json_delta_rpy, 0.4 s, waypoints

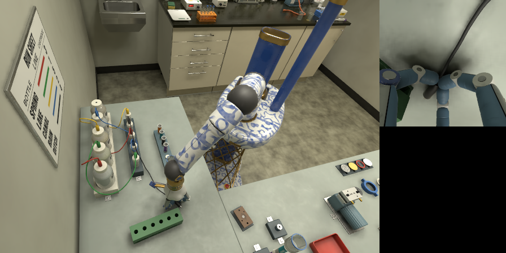R 563 -97 800, -3 8 -100, -98 22 4, 3, tips 0 -15 131, 1 1 131, -11 6 130. Base. Camera 920 17 1706, -64 -20 -74, -43 89 13

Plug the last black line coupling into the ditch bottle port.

{"arm": {"position": {"x": 0.1, "y": 0.2, "z": 27.9}, "grip": 0.00, "thumb": {"thumb_x": 0.0, "thumb_y": 5.1, "thumb_z": -1.6}, "index": {"index_x": -6.0, "index_y": -3.7, "index_z": -4.4}, "middle": {"middle_x": 4.8, "middle_y": -2.8, "middle_z": -2.1}}, "base": {"forward": -0.3, "left": 0.7, "turn_left": 0.0}}
